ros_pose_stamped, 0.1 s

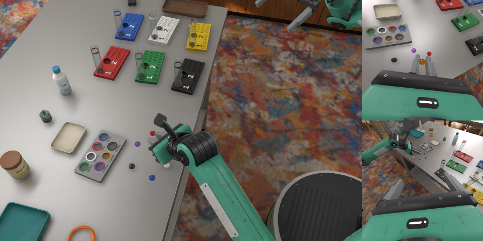R 525 -100 1135, 45 73 -52, 87 -49 6, 110. L 716 267 909, 71 -29 -64, -37 -93 1, 17. Camera 442 692 1692, 24 -53 -81, -91 -42 0
right_pose: {position: {x: 0.5251, y: -0.1000, z: 1.1353}, orientation: {x: -0.745, y: -0.453, z: -0.435, w: 0.224}}
right_gripper: {position: 0.1100}
left_pose: {position: {x: 0.7157, y: 0.2671, z: 0.9088}, orientation: {x: 0.891, y: -0.168, z: 0.414, w: 0.085}}
left_gripper: {position: 0.0166}

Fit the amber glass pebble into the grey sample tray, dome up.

right_pose: {position: {x: 0.5250, y: -0.1002, z: 1.1354}, orientation: {x: -0.745, y: -0.453, z: -0.436, w: 0.224}}
left_pose: {position: {x: 0.7579, y: 0.2970, z: 0.9124}, orientation: {x: 0.892, y: -0.148, z: 0.421, w: 0.077}}
left_gripper: {position: 0.0107}
